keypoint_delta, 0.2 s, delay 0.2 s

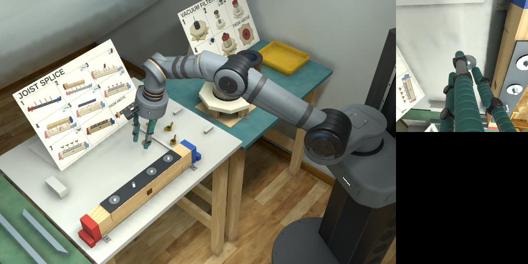R -190 1003 1025, -24 97 1, 97 24 -4, 35. Base. Camera 1107, -1 69 73, 100 1 0

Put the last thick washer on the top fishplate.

R489479404508503501491498501 B500500500
